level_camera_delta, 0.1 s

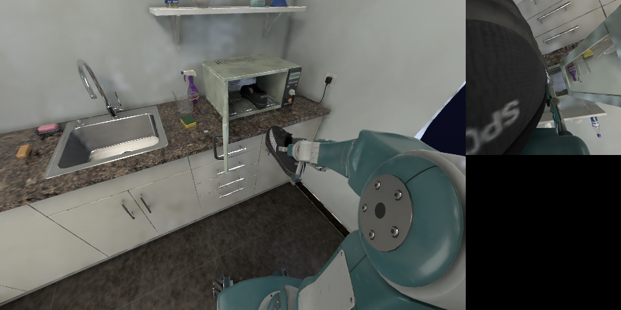R 196 426 493, -27 58 77, -96 -23 -17, 6. Base. Head -6 43. Camera 1488, 0 68 73, 100 0 0

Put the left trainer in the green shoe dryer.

R500500501500500500494 B546487517
